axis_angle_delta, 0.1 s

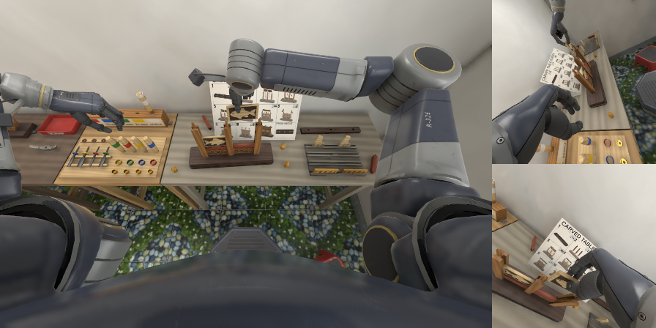R 519 28 322, 2 1 -100, 100 6 2, 3, tips 15 37 125, 25 54 126, 6 56 125, -10 43 56, -22 42 51. L 443 424 307, 3 -8 -100, -38 92 -9, 19, tips 15 -30 125, 24 -64 125, 7 -64 126, -10 -40 66, -21 -40 59. Base. Head 0 62. Camera 98 2 714, 47 0 -88, 0 -100 0

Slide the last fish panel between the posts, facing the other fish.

right position: 0.0 0.0 -1.3; rotation: 0.55 -0.55 -0.62 0.8; gripper: 0.0; thumb: 0.2 1.5 -0.5; index: -0.2 -0.9 -0.4; middle: -0.1 -0.7 -0.4; ring: 0.0 0.0 0.0; little: 0.0 0.0 0.0
left position: 0.0 0.0 0.0; gripper: 1.9; thumb: 0.0 0.0 0.0; index: 0.0 0.0 0.0; middle: 0.0 0.0 0.0; ring: 0.0 0.0 0.0; little: 0.0 0.0 -0.1
base: 0.0 0.0 0.0
